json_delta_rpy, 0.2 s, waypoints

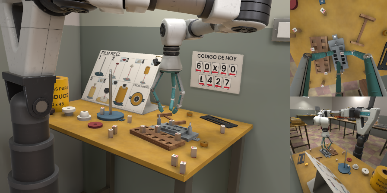R 464 -148 888, 1 0 -100, 79 -61 1, 40, tips 0 -27 199, 23 14 199, -22 13 199. Base. Camera -329 -737 1162, 73 65 -23, 67 -74 3

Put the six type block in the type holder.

{"arm": {"position": {"x": -34.9, "y": 17.7, "z": 3.1}, "rotation": {"roll": 0.4, "pitch": 0.4, "yaw": -28.7}, "grip": 0.24, "thumb": {"thumb_x": 0.0, "thumb_y": 0.5, "thumb_z": 0.0}, "index": {"index_x": 0.7, "index_y": -0.1, "index_z": 0.0}, "middle": {"middle_x": -0.6, "middle_y": 0.2, "middle_z": 0.1}}, "base": {"forward": -0.1, "left": 0.1, "turn_left": 0.0}}
